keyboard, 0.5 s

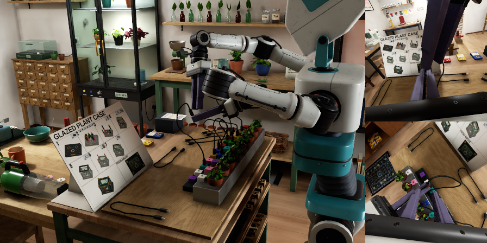R 44 435 1405, -6 93 -37, -40 32 86, 33. L 38 476 1382, -88 41 24, 29 6 96, 4. Base. Camera 721, -1 33 94, 100 3 0

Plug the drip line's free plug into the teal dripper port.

R> a8 f2 s4 L> f1 x4
